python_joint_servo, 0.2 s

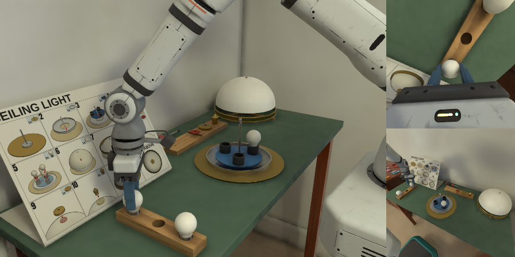R joints -33 47 95 1 38 -7, 541 317 60, 0 1 -100, -64 77 1, 42. Torso joints 516. Base. Camera -10 744 497, 61 -70 -37, -76 -65 -1
arm.servo_j([-0.579, 0.820, 1.659, 0.014, 0.660, -0.126])
arm.gripper.move(0.042)
torso.move(0.516)
base.move(0.000, 0.000, 0.000)

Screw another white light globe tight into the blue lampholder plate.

arm.servo_j([-0.579, 0.800, 1.661, 0.014, 0.678, -0.126])
arm.gripper.move(0.039)
